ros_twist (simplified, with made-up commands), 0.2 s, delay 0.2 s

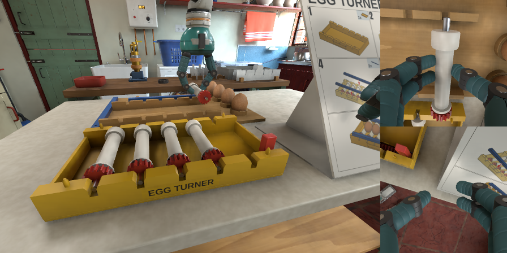R 428 -99 123, 32 23 -92, 83 -54 16, 32, tips 0 -25 145, 12 24 147, -12 24 146. L 620 190 80, 1 1 -100, 58 -81 0, 16, tips 0 17 145, 12 -16 147, -12 -17 146. Base. Head 22 25. Camera 187 35 170, 84 34 -42, 38 -93 0

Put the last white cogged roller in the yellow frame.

right_twist: {linear: {x: 0.000, y: 0.000, z: 0.000}, angular: {x: 0.00, y: 0.00, z: 0.00}}
right_gripper: {position: 0.032}
right_thumb: {thumb_x: 0.000, thumb_y: 0.000, thumb_z: 0.000}
right_index: {index_x: 0.000, index_y: 0.000, index_z: 0.000}
right_middle: {middle_x: 0.000, middle_y: 0.000, middle_z: 0.000}
left_twist: {linear: {x: -0.199, y: -0.144, z: 0.016}, angular: {x: -0.01, y: 0.01, z: 0.00}}
left_gripper: {position: 0.001}
left_thumb: {thumb_x: 0.000, thumb_y: 0.000, thumb_z: 0.000}
left_index: {index_x: 0.000, index_y: 0.000, index_z: 0.000}
left_middle: {middle_x: 0.000, middle_y: 0.000, middle_z: 0.000}
cmd_vel: {linear: {x: 0.000, y: 0.000}, angular: {z: 0.00}}
head: {pan: 0.00, tilt: 0.00}
